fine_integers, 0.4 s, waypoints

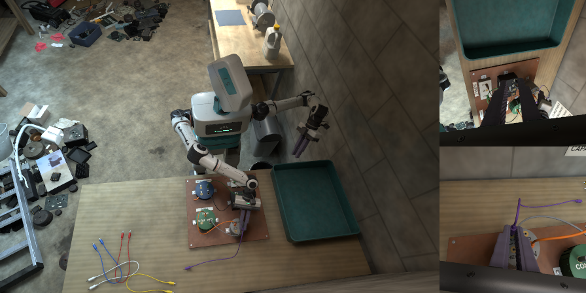R 651 29 145, 65 -20 -73, -30 -95 0, 11. L 354 365 321, 45 -36 -82, 89 18 41, 20. Base. Camera 889 -208 1411, -50 13 -86, 16 98 6
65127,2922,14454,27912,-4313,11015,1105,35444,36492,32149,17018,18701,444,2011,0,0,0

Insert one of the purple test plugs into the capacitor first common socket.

65112,2983,13436,27914,-4313,11009,0,35441,36493,32150,17021,18716,421,2011,-1,-3,-1
